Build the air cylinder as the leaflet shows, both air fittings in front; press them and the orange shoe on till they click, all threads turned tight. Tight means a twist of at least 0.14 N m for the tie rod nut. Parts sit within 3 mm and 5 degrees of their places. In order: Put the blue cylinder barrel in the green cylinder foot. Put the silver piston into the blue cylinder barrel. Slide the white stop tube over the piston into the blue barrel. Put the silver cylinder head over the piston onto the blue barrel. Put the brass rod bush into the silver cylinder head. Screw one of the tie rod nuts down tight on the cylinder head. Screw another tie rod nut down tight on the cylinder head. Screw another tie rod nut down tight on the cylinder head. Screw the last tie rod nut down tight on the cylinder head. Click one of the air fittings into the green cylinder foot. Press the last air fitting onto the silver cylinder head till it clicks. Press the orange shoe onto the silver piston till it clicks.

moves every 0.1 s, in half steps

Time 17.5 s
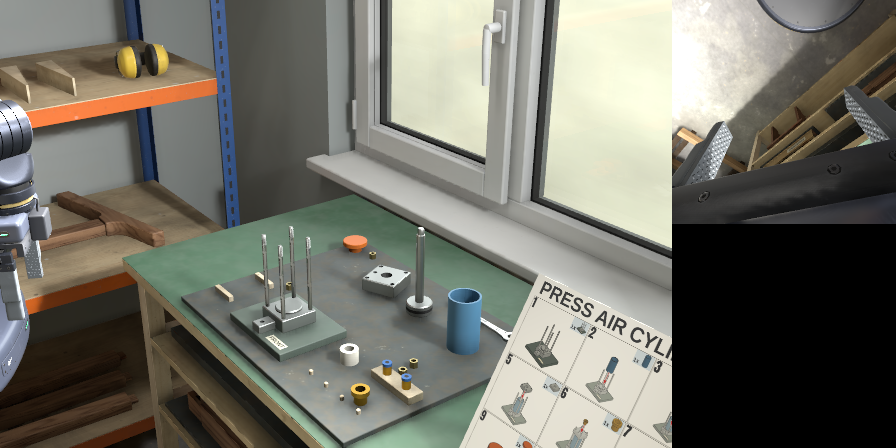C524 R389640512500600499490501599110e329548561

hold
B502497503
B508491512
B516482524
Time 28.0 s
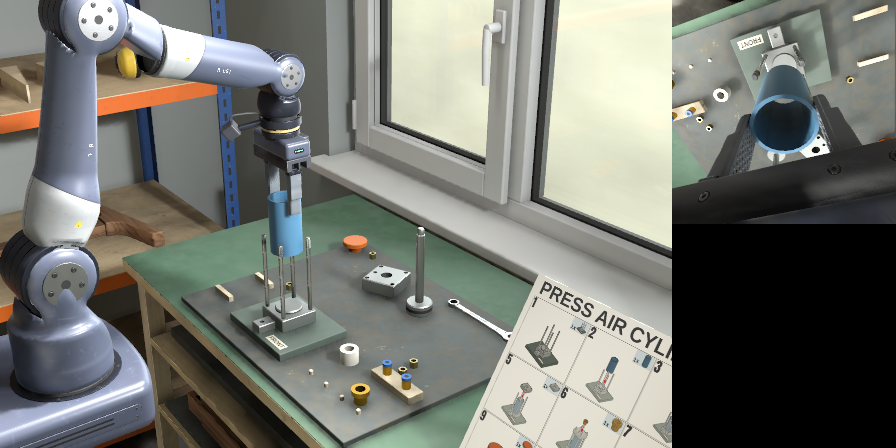C524 R473645595501600500444500583056e411552547

R501572498
R501572498
R501572498
R499566497
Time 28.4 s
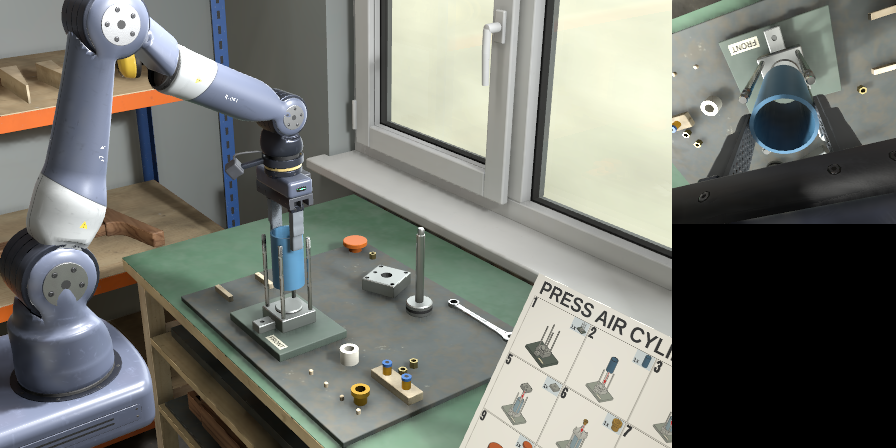C524 R473662595500600500444500583056e417554552

R499560497
R499544497
R499526497
R499518497
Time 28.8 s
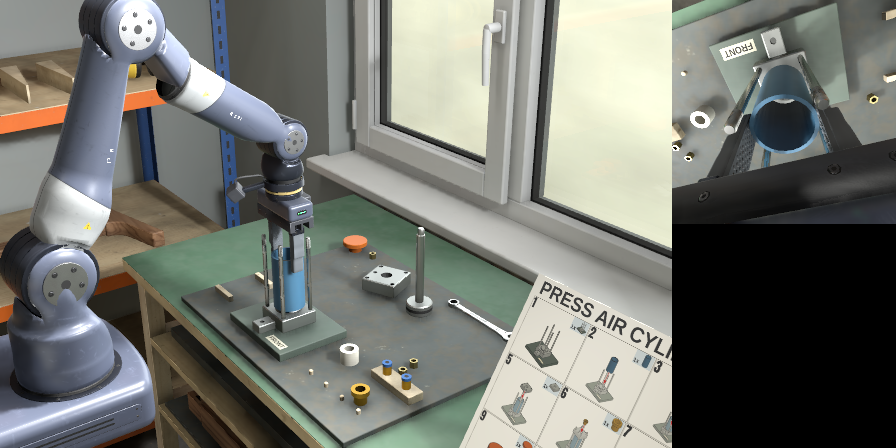C524 R473670595500600500444500583056e422557555

R501516498
R498510499
R498510499
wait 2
R498500499
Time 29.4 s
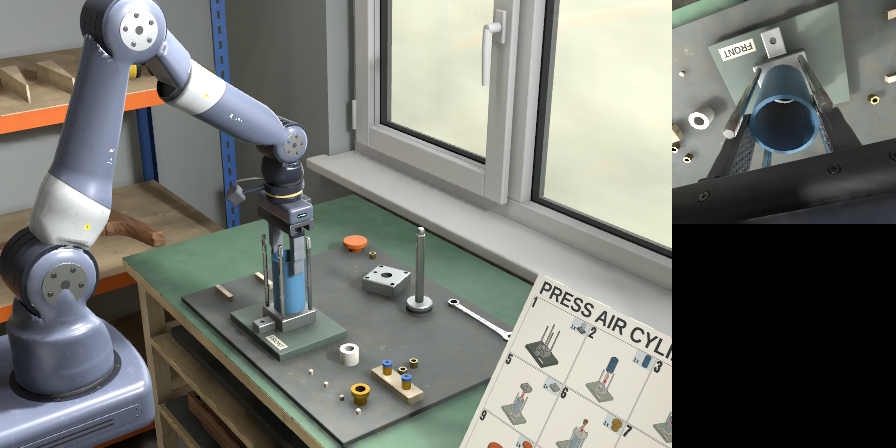C524 R473671594501600501444500583056e423557555

R498492499
R498490499
hold
hold
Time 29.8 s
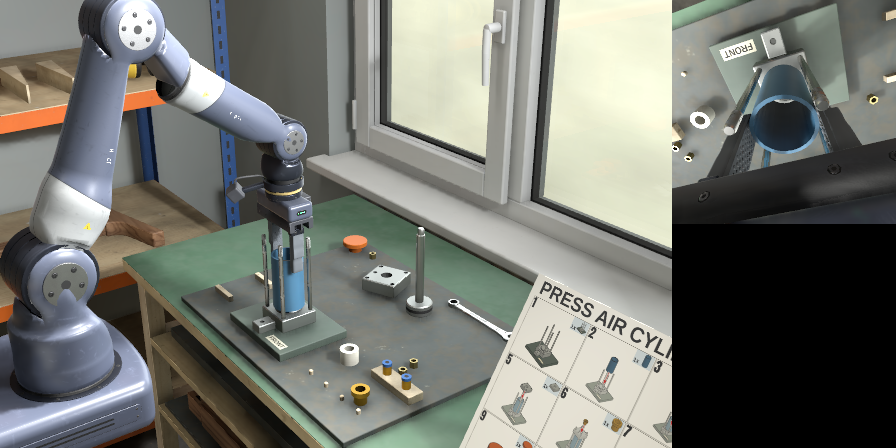C524 R473670595500600500444500583056e422557555

hold
R500500500
R499502502
R499504502
R498506499
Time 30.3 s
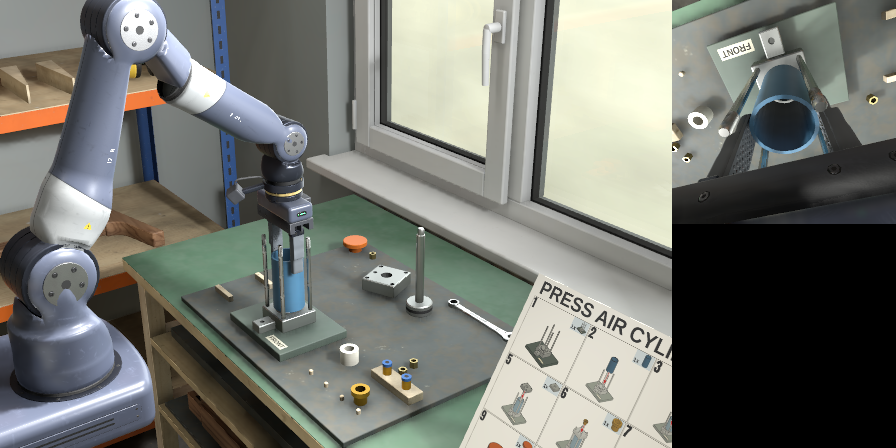C524 R473671595500600500444500583056e422557556

R499506497
R499506497
hold
hold
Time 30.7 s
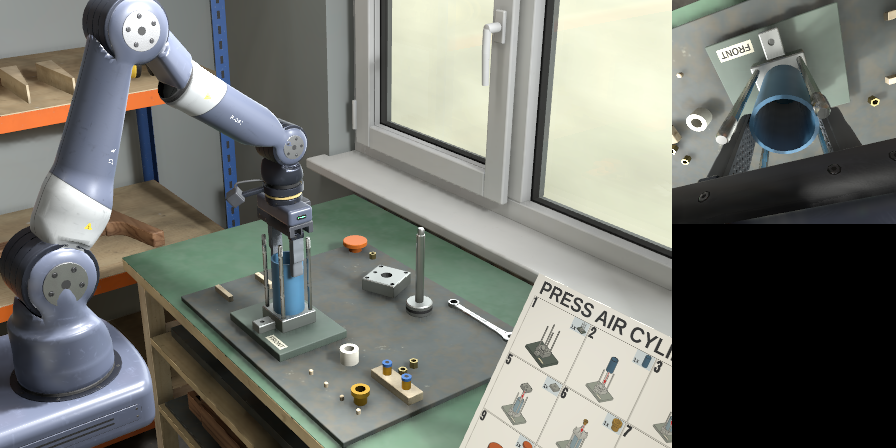C524 R472672595500600500444500583056e423557556

R500500500501500498512
hold
R501500498500500500500
hold
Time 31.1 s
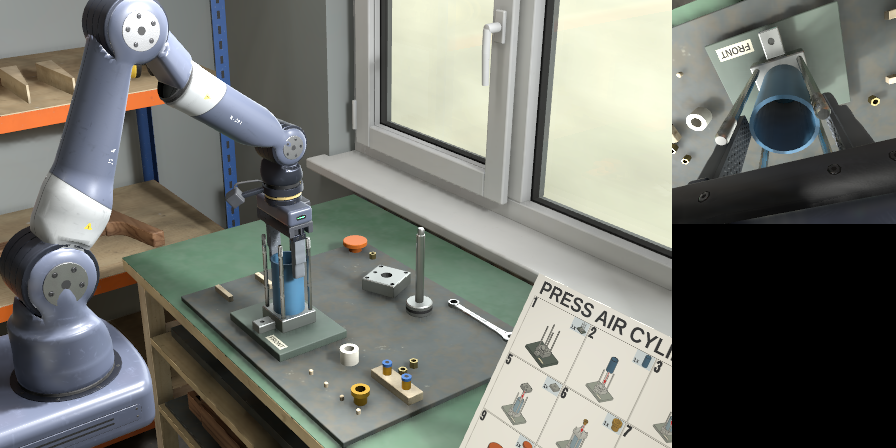C524 R473672595501600500444500583068e423557556

hold
R498498499
R498496499
R498480499
R500458500
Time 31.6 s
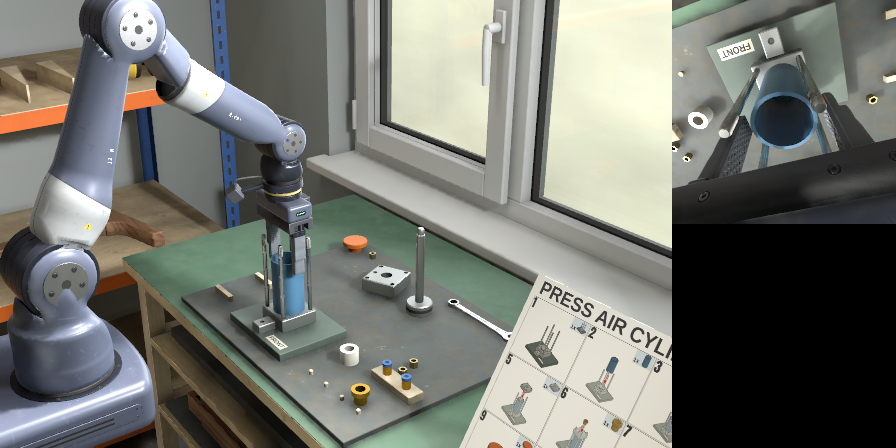C524 R472669595501600500444500583068e422557555

R501432498
R503416499
R523424502
R546442509
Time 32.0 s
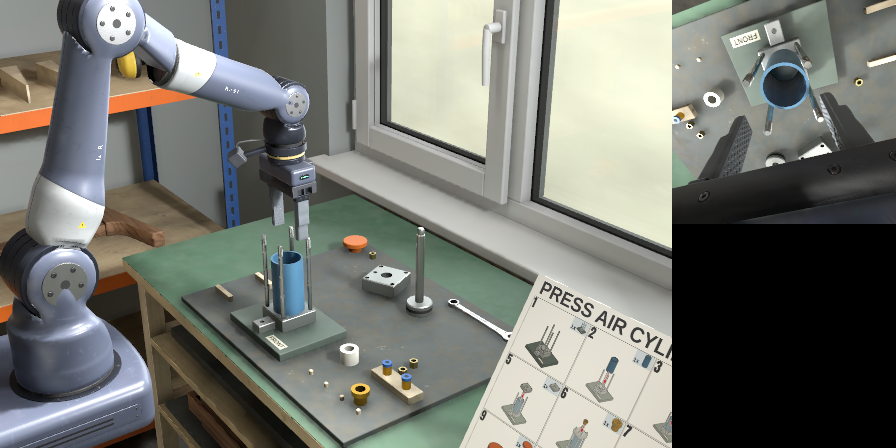C524 R476653596501600500444500583068e416554551

R572472515499498502500
R590492517
R598504518500498500500
R598504518
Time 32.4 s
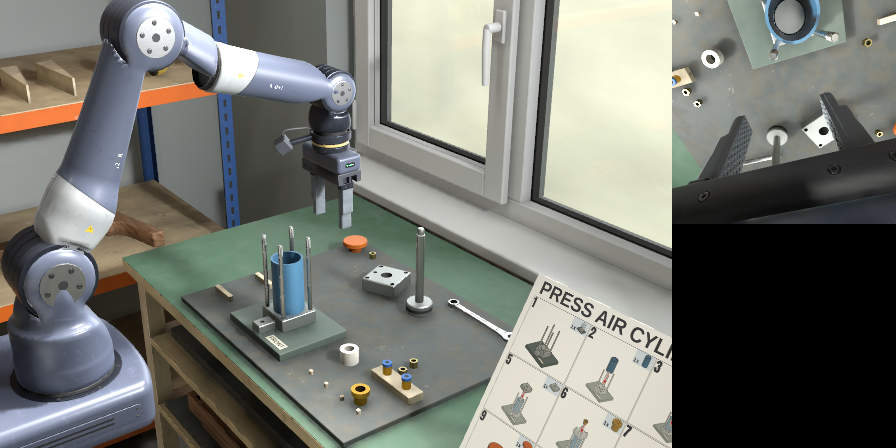C524 R495651600500600500443500582068e428560556

R598504518500498500500
R598504518
R595504520501498498500
R595502520501498498500
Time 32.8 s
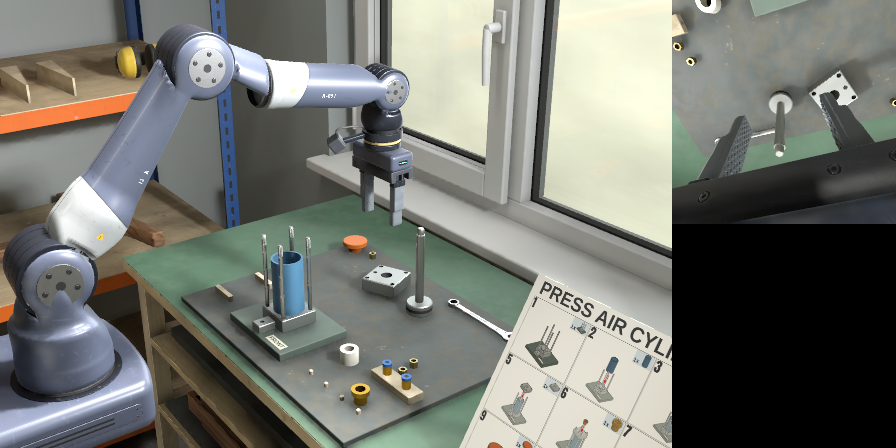C524 R517652604500600500442500581068e444572563

R593502519
R588504517500498500500
R558514512
R526524504
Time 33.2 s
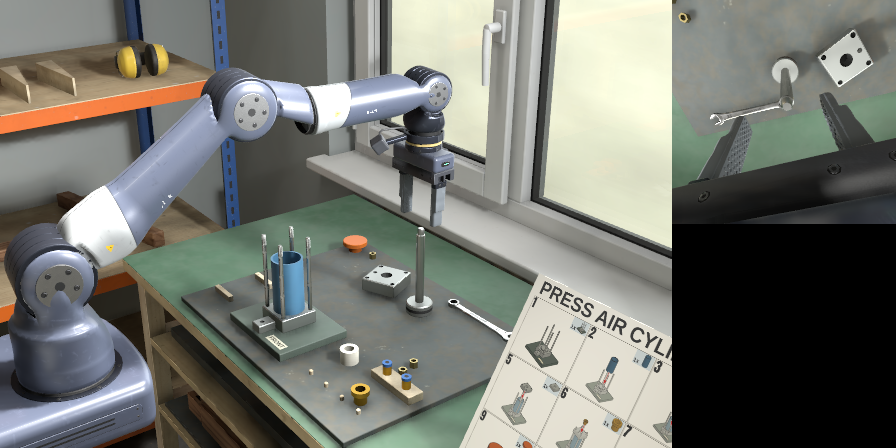C524 R533655608499600499441500581068e459590568

R508514501
hold
hold
R499498497
R498502499501500498470
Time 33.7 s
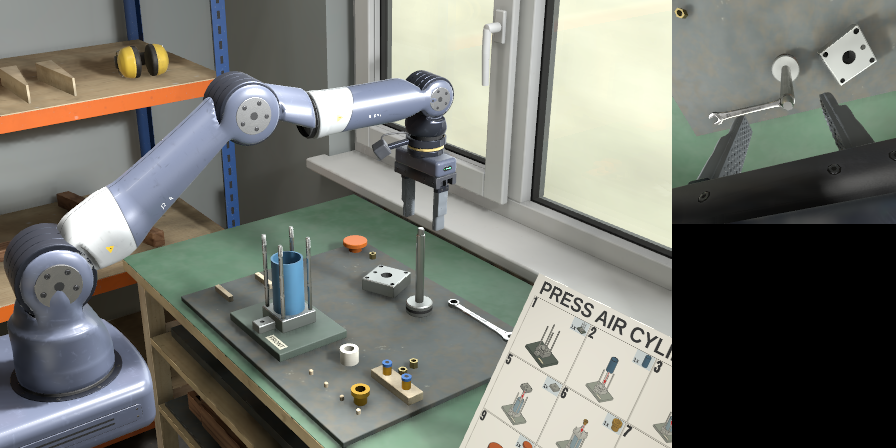C524 R534656608500600500441500581068e460591568

R496512500
R494526504
R495540502
R496546499
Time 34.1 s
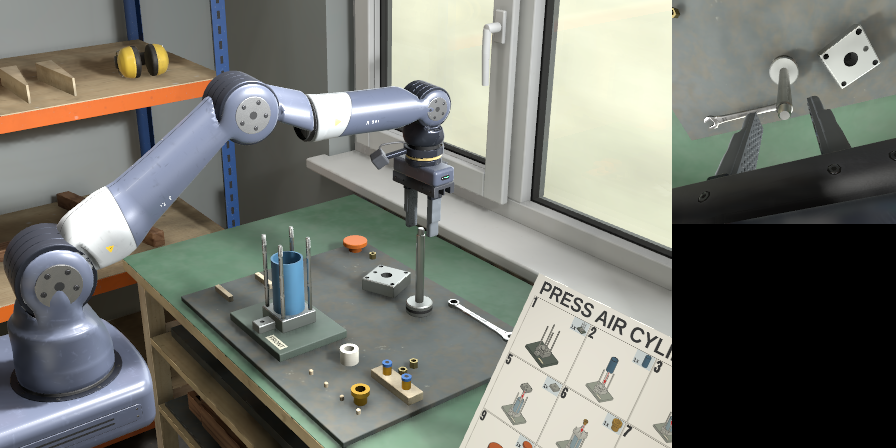C524 R533662608500600500441500581041e459591569

R498540499
R500534500
R498520499
R499506497
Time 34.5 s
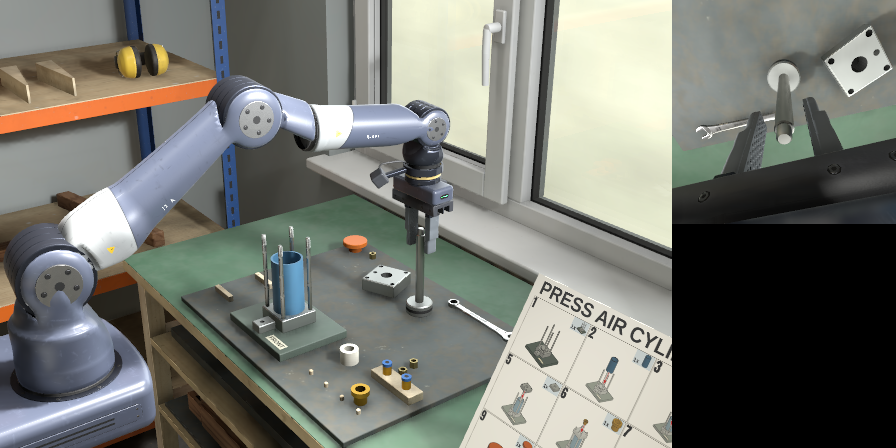C524 R533670608500600500441500581038e460593569

hold
hold
R498498499500500500462
hold
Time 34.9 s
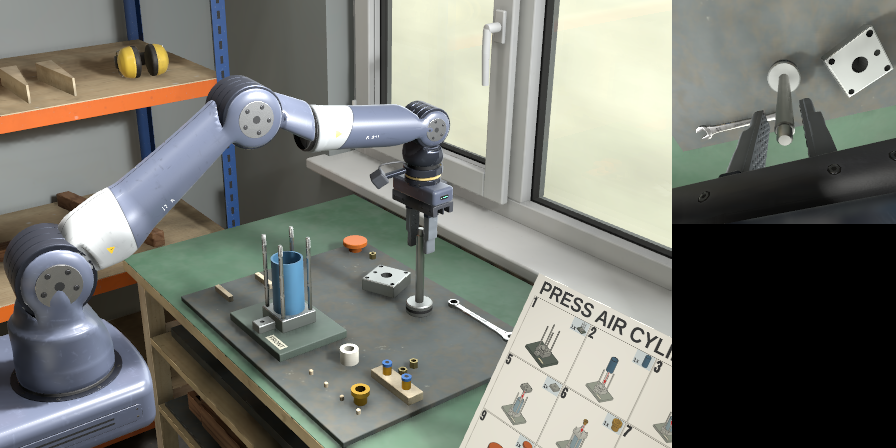C524 R533670608500600500441500581027e460593569

hold
hold
hold
hold
R499494497
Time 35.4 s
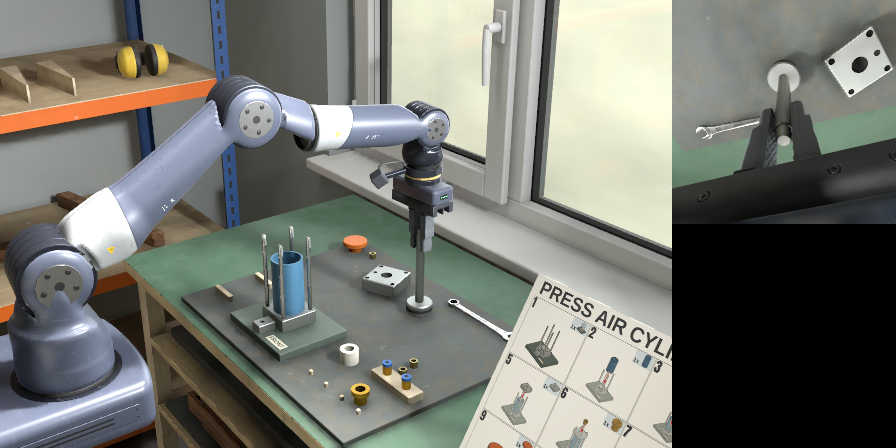C524 R533670608500600500441500581015e460593569

R499476497
R499452497
R493424497
R482402495
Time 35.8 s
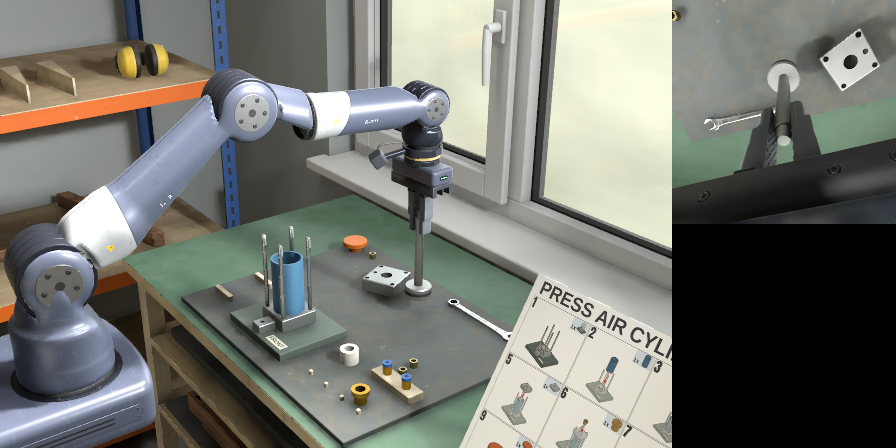C524 R532658608500600500441500581015e459590568

R464396493
R449406489
R433418485500502500500
R422430481
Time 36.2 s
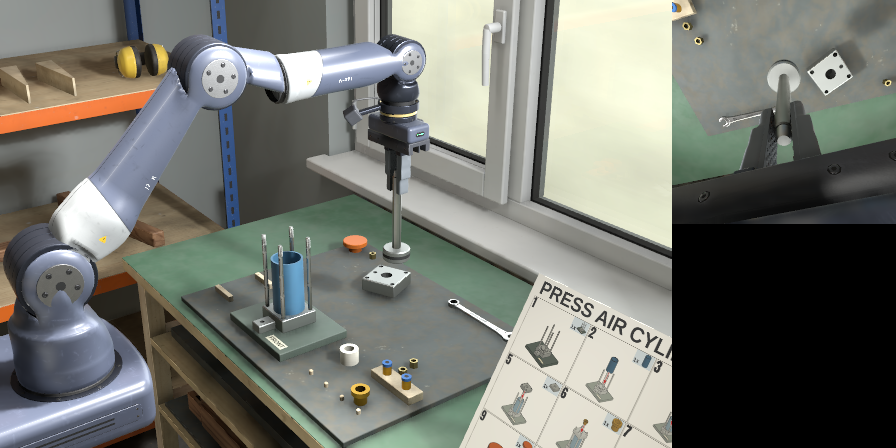C524 R519639606500600500442500581015e448576564

R414438478500502500500
R412440479
R411442481500502500500
R410444478
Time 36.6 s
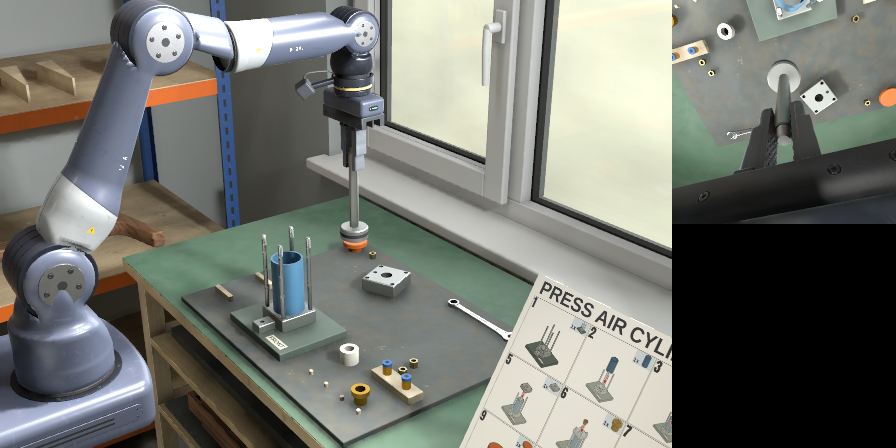C524 R500627601501600500443501582015e431562557

R410444478
R410444478500502500500
R408456477
R410476478500502500500
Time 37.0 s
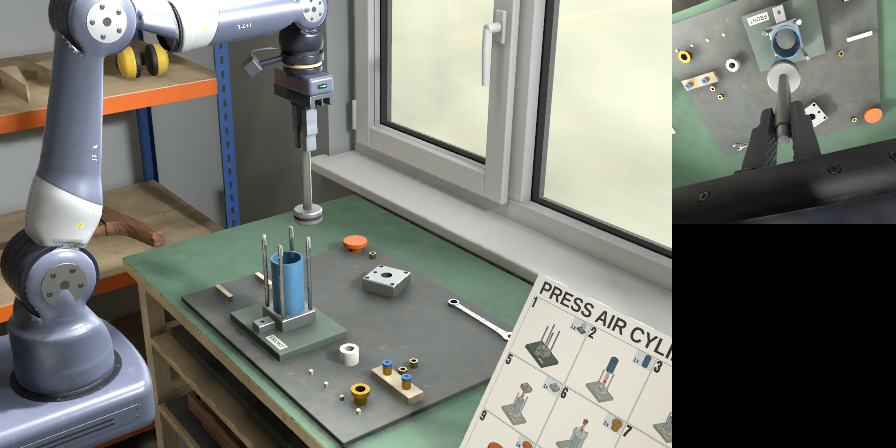C524 R480617597501600500444501583015e414553548

R435526486
R465568491
R487574495
R494552498
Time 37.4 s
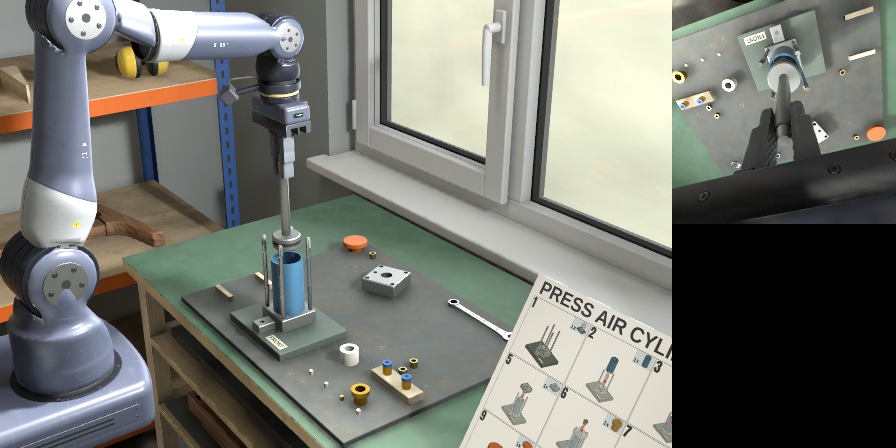C524 R473630595501600500444501583015e408551544

R498526499
hold
hold
hold
R501504498
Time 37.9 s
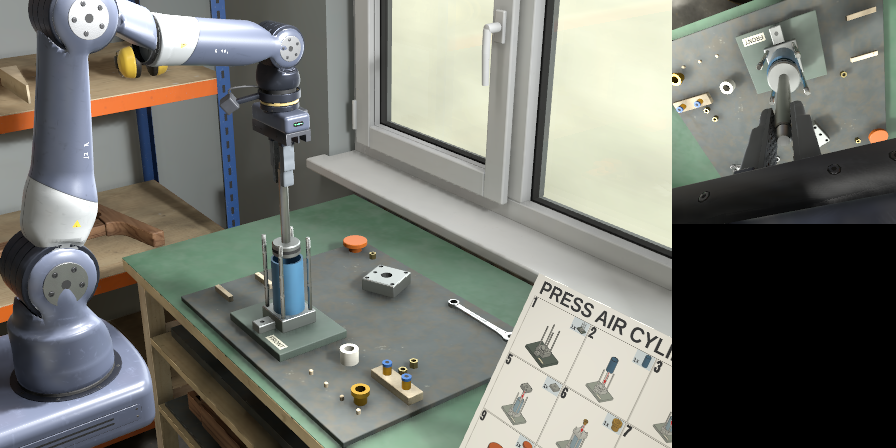C524 R473632595501600500444501583015e409551545

R501512498
R501514498499500502500
R501514498
R501518498
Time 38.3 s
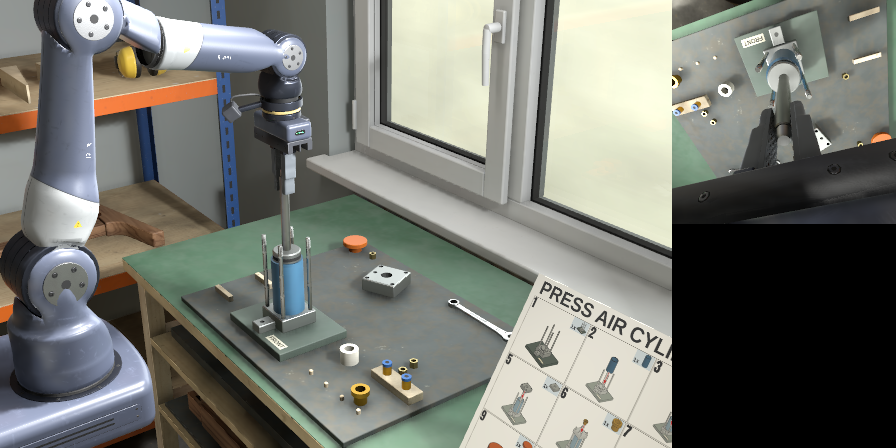C524 R473636595500600499444501583015e410551546

R499524497
R499540497
R501558498
R501568498
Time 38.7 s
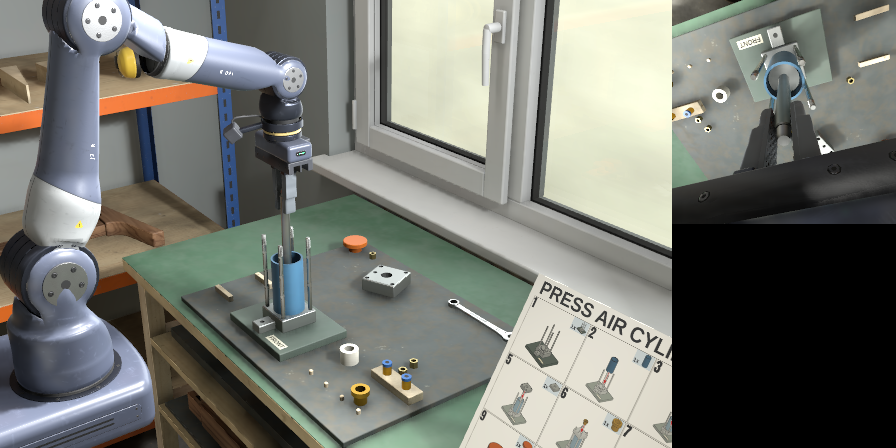C524 R473646595500600500444500583015e412552548

R499566497
R499552497
R501536498
R501526498
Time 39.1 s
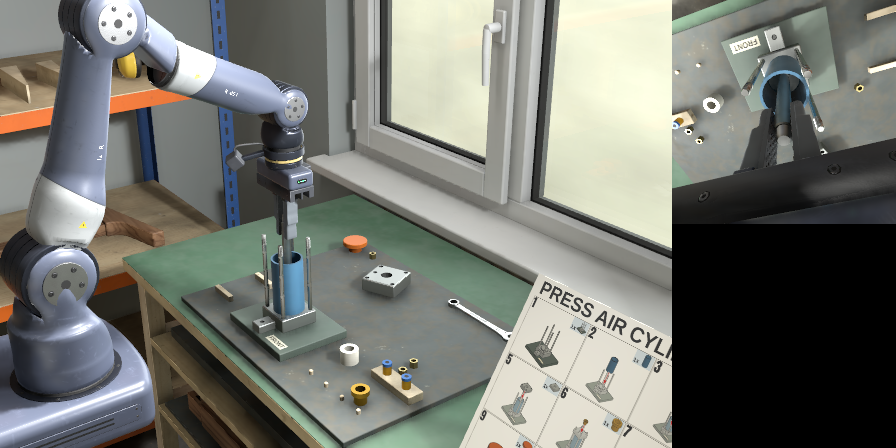C524 R473657595500600500444500583015e417554551

R499518497
R499510497
hold
hold
R501506498500500500539
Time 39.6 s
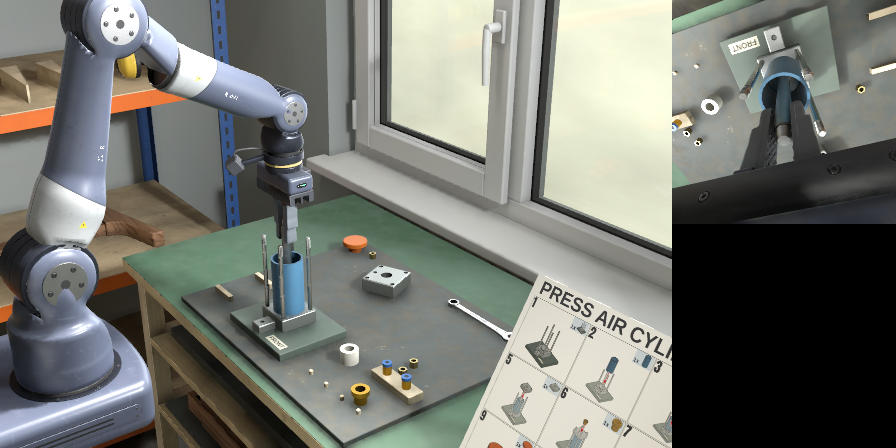C524 R473658595500600500444500583015e417554552

hold
hold
hold
hold
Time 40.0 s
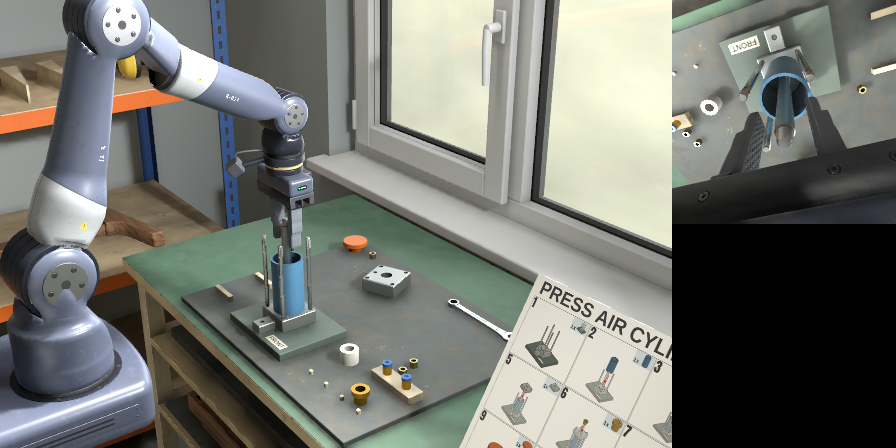C524 R473659595500600500444500583046e418555552

hold
hold
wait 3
R498486499
R498466499
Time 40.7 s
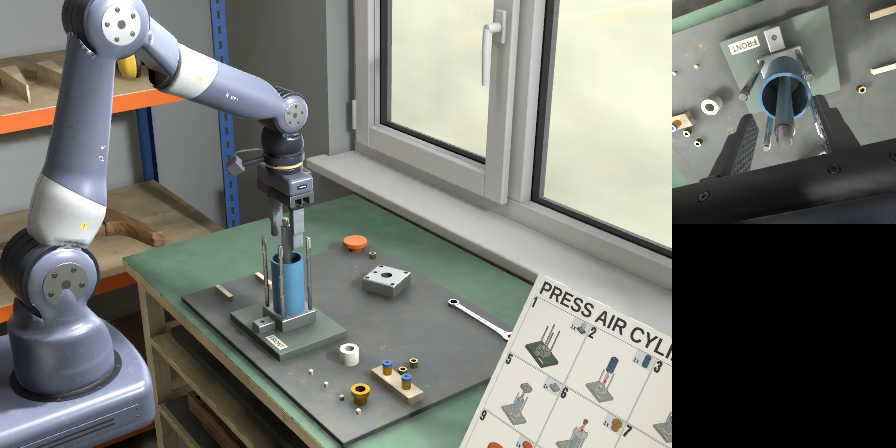C524 R473658595500600500444500583054e417554551

R501442496
R508416490
R523430473
R549472446500498500500
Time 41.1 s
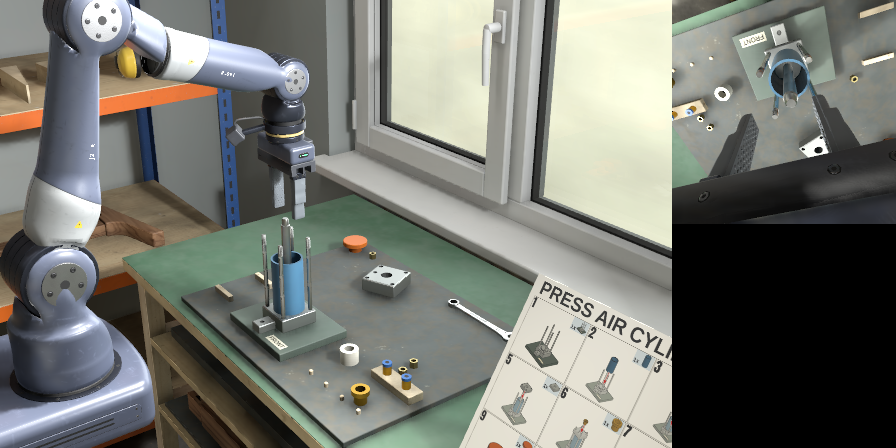C524 R475643593500600500444500583054e413552547

R567510427
R573524423500498500500
R569532426500496500500
R565542426
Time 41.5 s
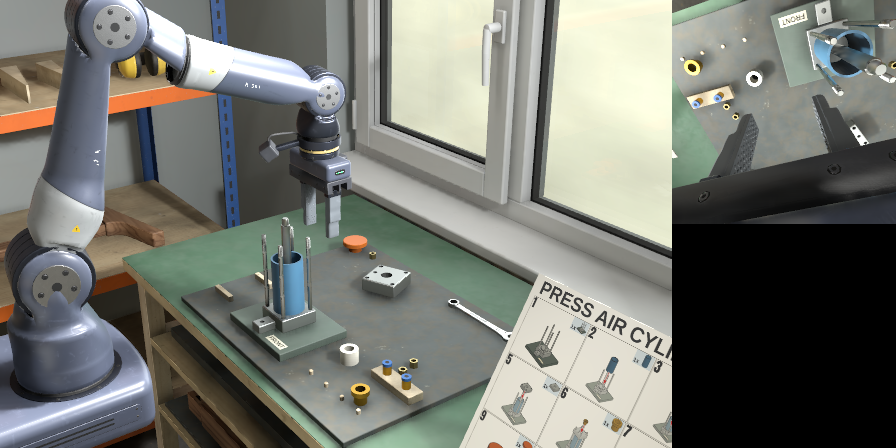C524 R490648577500600500442500581054e421554545

R553560439
R535582458501498498500
R520598476
R512604485498500499500
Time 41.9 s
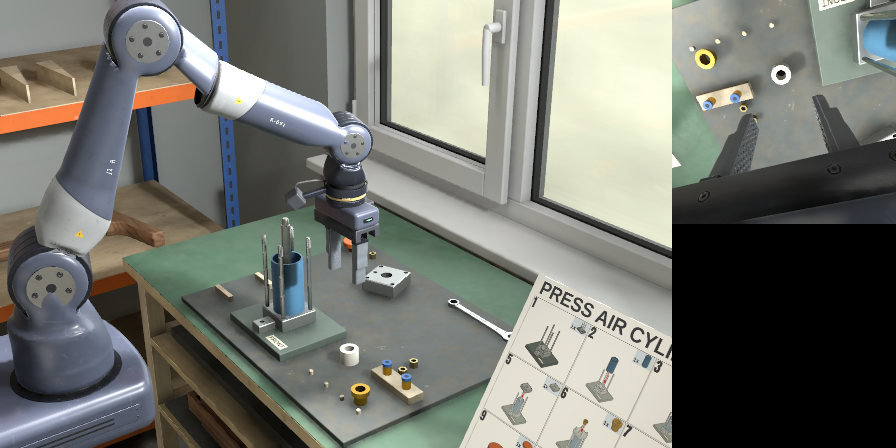C524 R499665567500600501441499581054e433559545

R505606493
R500604496
R499590497
R498566499
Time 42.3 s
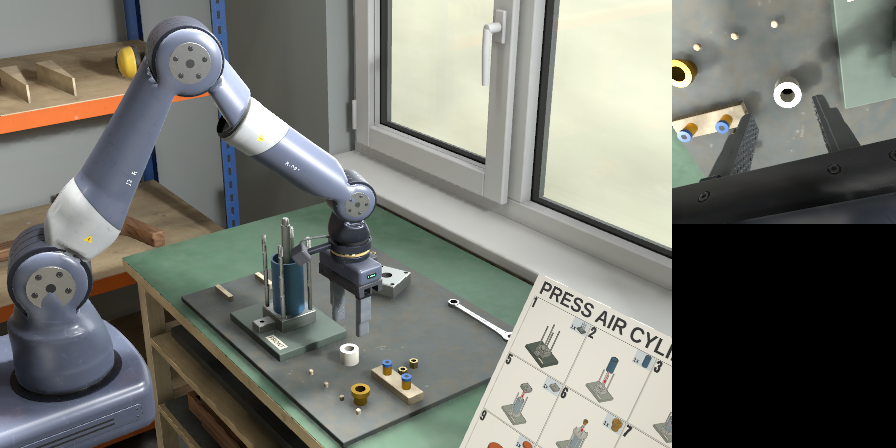C524 R500687566499600500441500581054e445568548

R498540499
R500516500
hold
hold
R498498499
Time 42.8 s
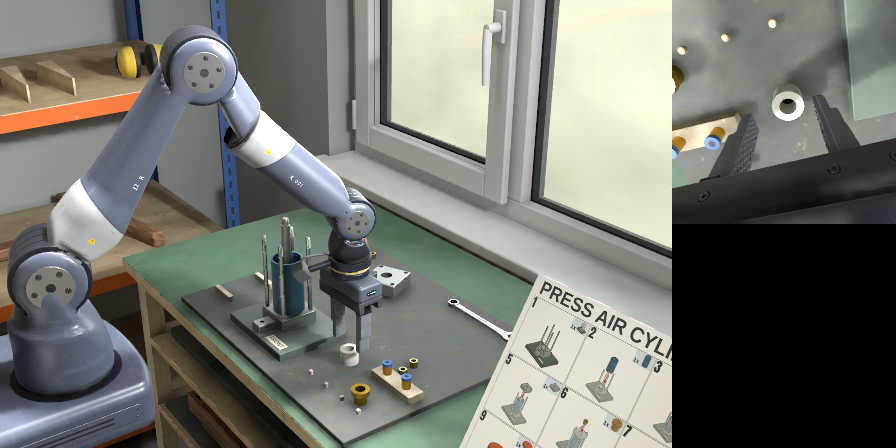C524 R500693566500600500441500581054e448570550

R498504499
R497514501
R497524503
R497526503
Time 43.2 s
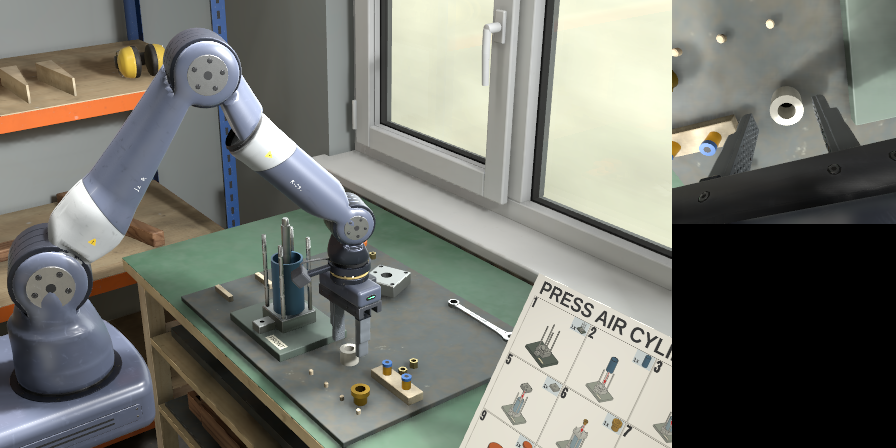C524 R500696566500600500441500581054e450572550

R497520501
hold
hold
hold
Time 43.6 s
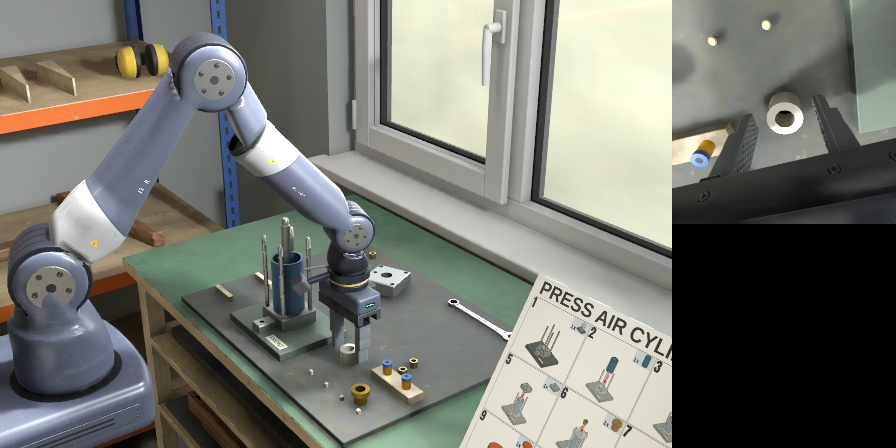C524 R499698567500600500441500581054e451573551

R498498499500500500460
R498498499500500500460
R500498500500500500460
R500500500500500500460
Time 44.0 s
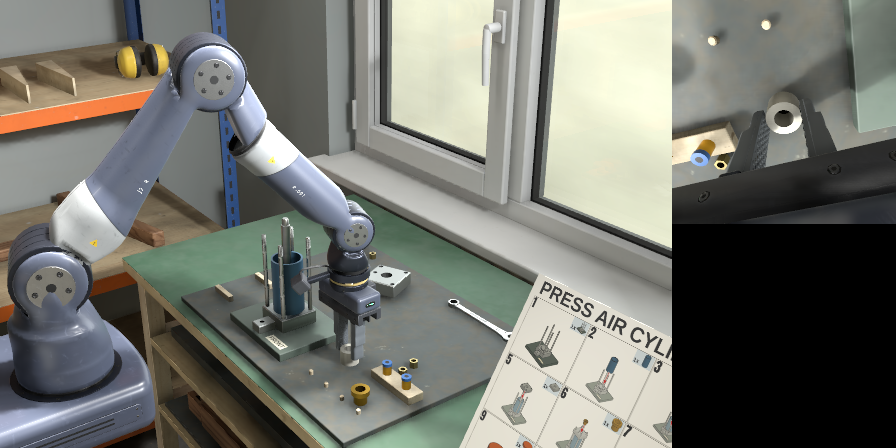C524 R499698567500600500441500581031e451573551

R498500499
hold
R498488499
R498466499
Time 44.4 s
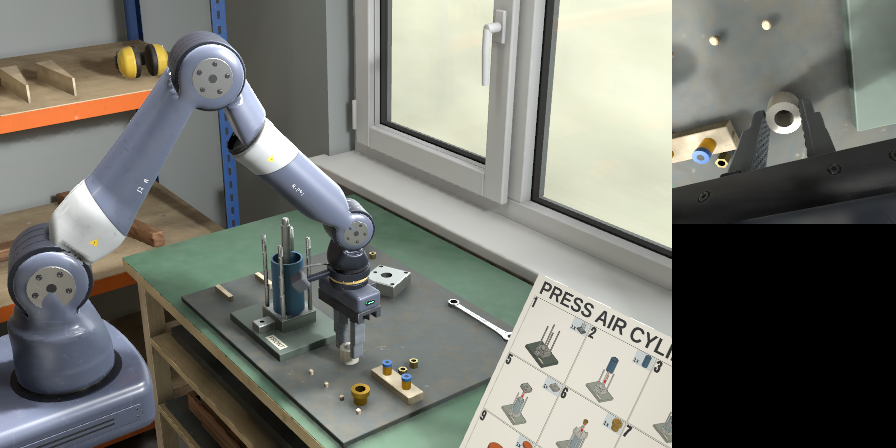C524 R499696567500600500441500581030e450572551

R500436500
R500408500
R497394501
R495388502
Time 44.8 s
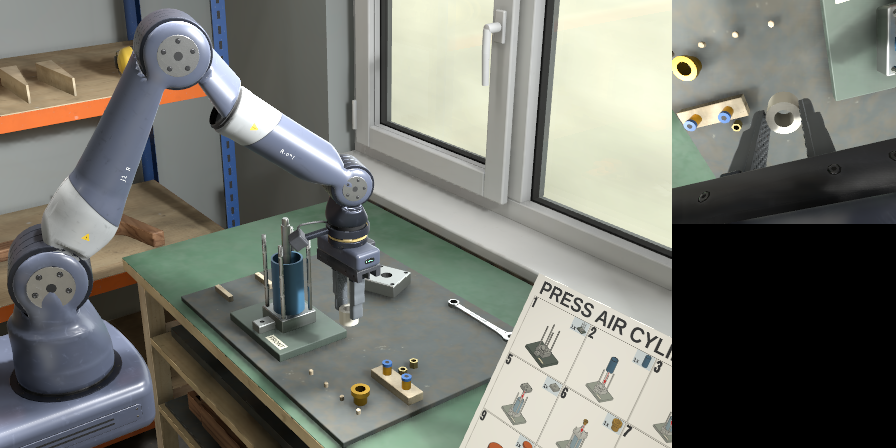C524 R499676567500600500441500581030e440564548

R490392509
R483394517
R469404531
R453422549500502500500
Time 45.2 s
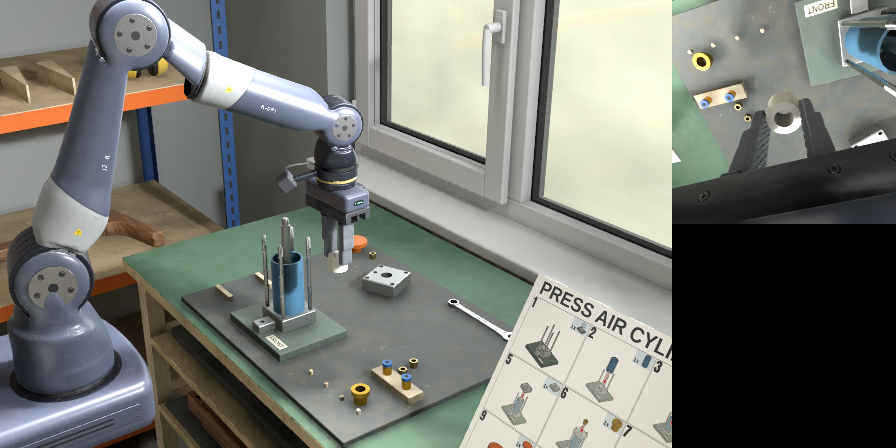C524 R494654572500600500441501581030e427556545

R441436563500504500500
R432448570
R430454570502502501500
R432456570502502501500
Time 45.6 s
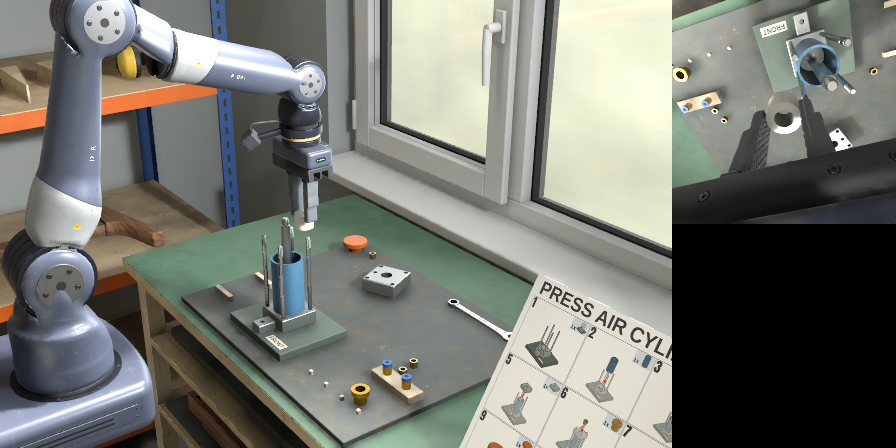C524 R479643588501600500443501582030e415552546

R444470558499502502500
R465498536499502502500
R485514516
hold
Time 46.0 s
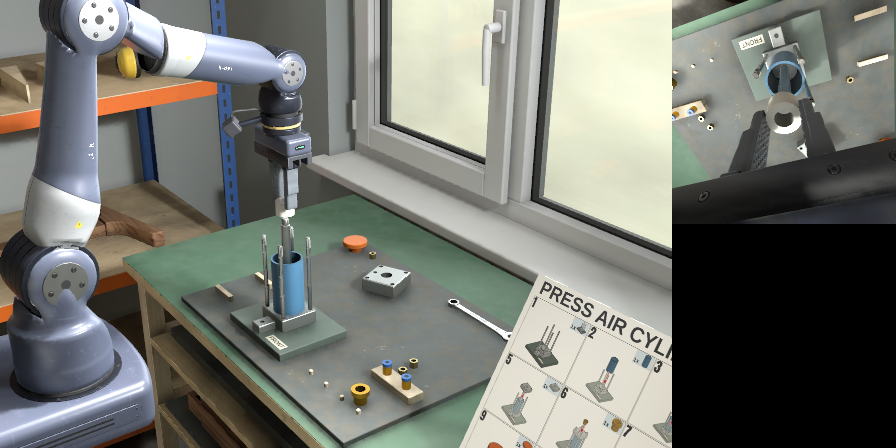C524 R473642595500600499444501583030e412552547

hold
hold
R498506499
R497514501
R499518502
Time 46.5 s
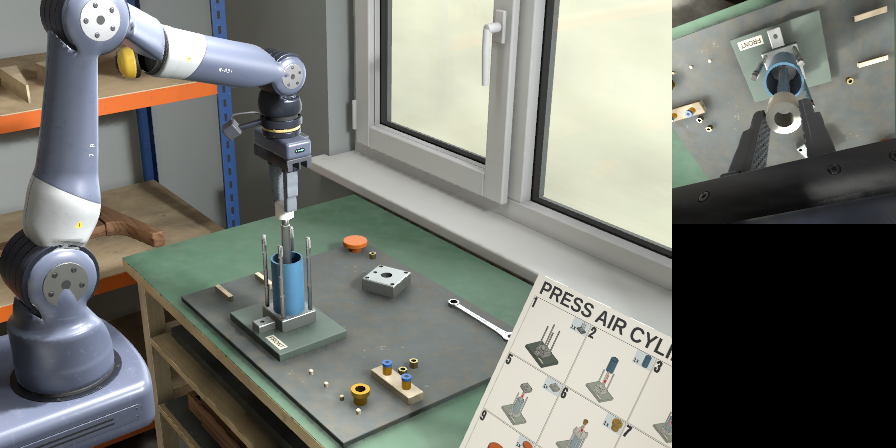C524 R472644595500600499444501583030e412552548

R500520500
R499522497
R499524497
R501538498
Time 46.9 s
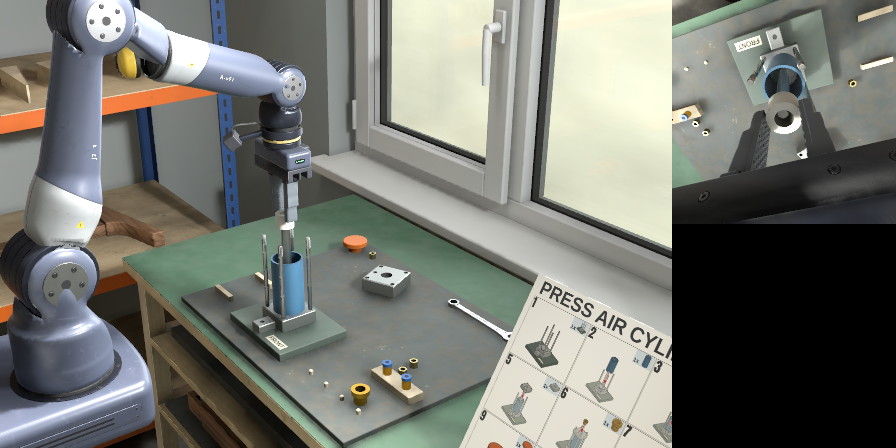C524 R472649595500600499444501583030e414553549

R501550498
R501556498
R499558497
R501550498503500499500
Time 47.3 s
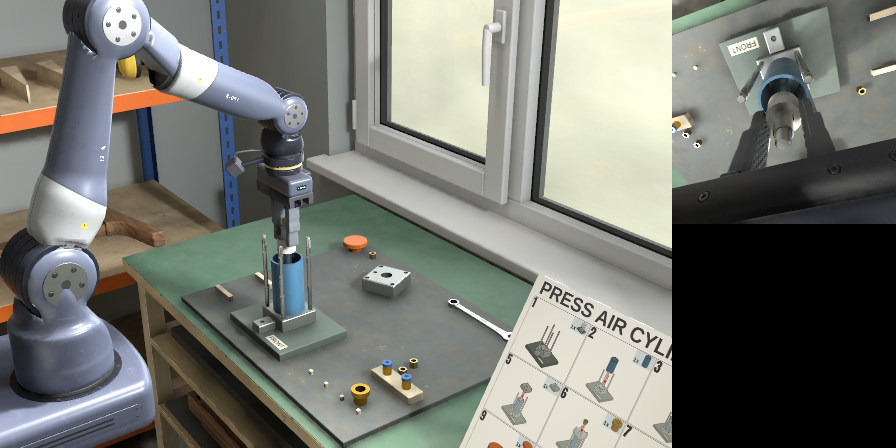C524 R473661595500600499444500583030e418555553

R501538498
R498522499
R498508499
hold
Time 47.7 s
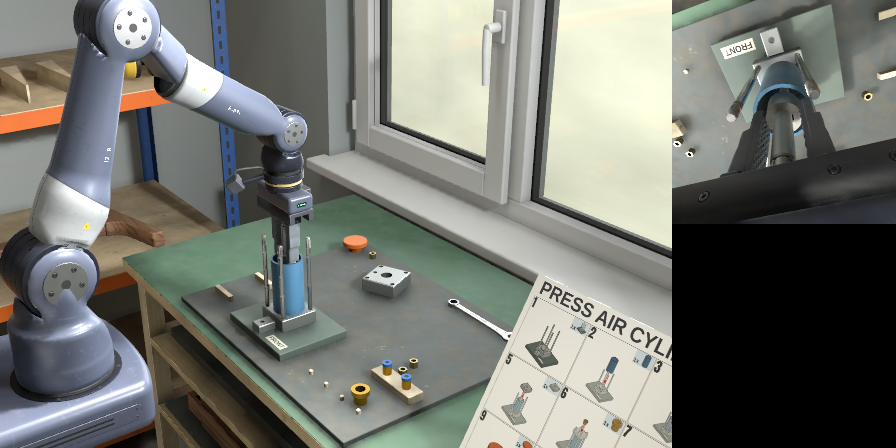C524 R473667595500600500444500583030e421556554

hold
R501498498500500500540
R501498498500500500540
R499498497500500500540
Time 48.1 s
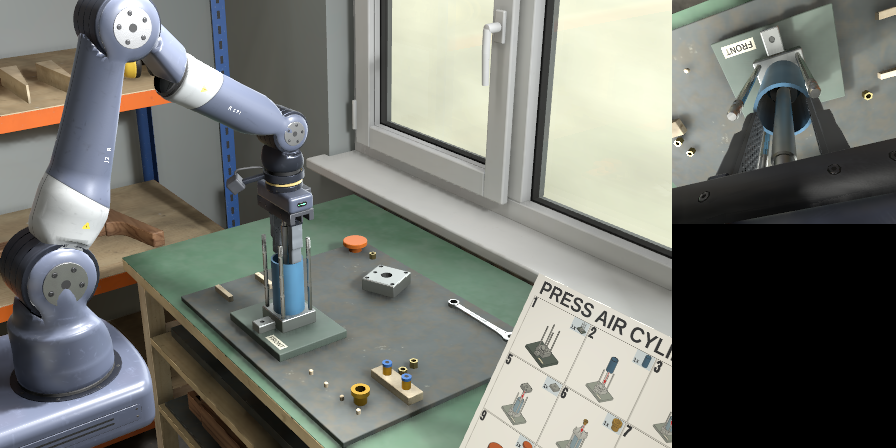C524 R473666595500600500444500583049e421556554

R498498499500500500540
R500498500500500500540
hold
R499500497
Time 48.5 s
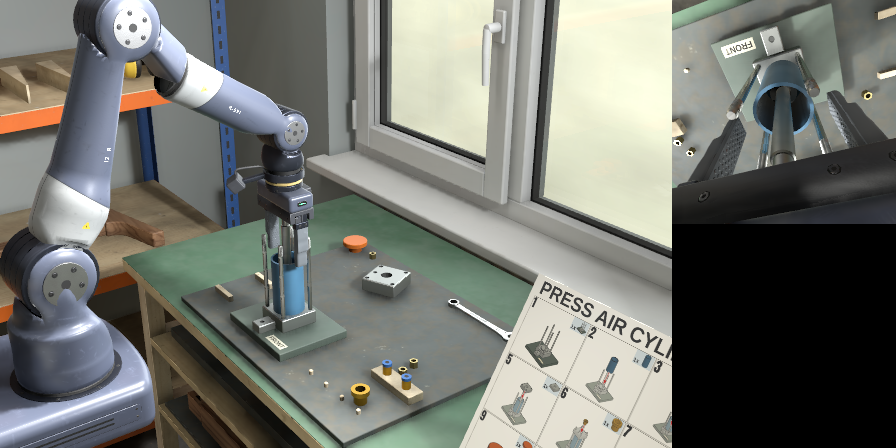C524 R473666595500600500444500583085e421556554

hold
hold
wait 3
R501488498
R501470498
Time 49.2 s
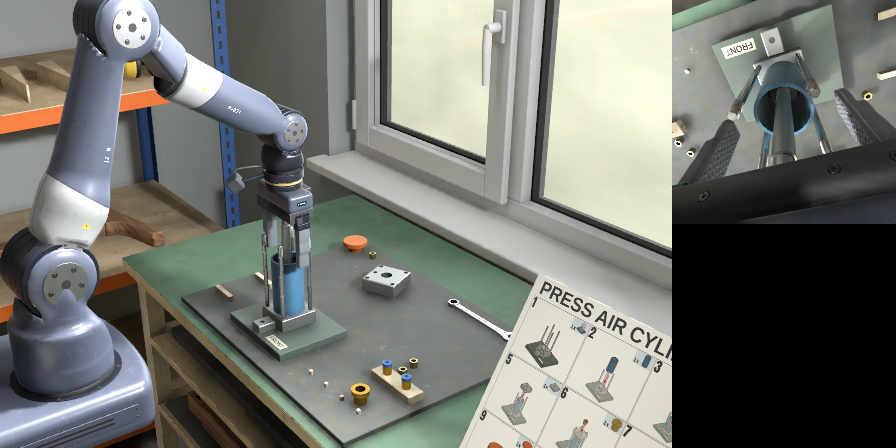C524 R473665595500600500444500583094e420556554

R498444499
R498418499
R510422506500508500500
R529452520500520500500
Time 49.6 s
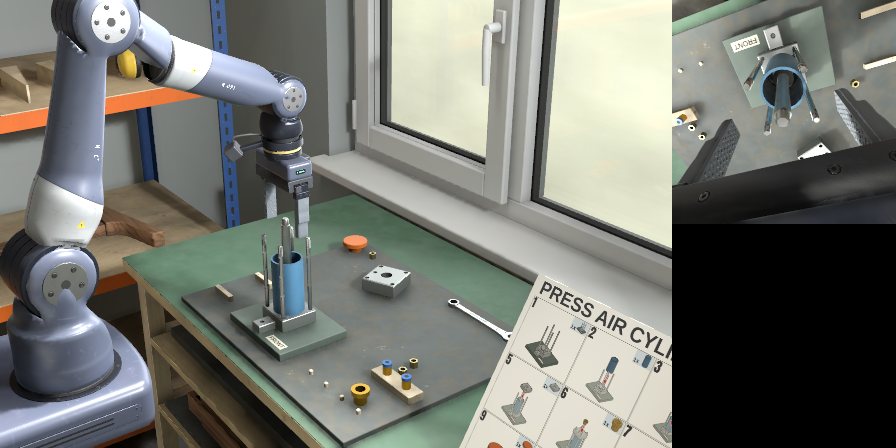C524 R473651596500600500446500584094e415553550

R548492536499532502500
R561526547499542502500
R570544553500550500500
R572548553501550498500
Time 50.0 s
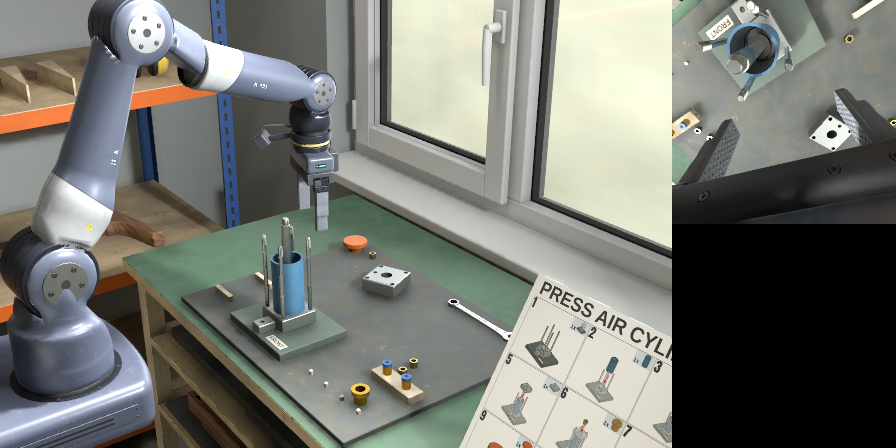C524 R486654606499600500474500597094e426560559

R570548553501550498500
R570550553500550500500
R572550553500550500500
R572548553501550498500
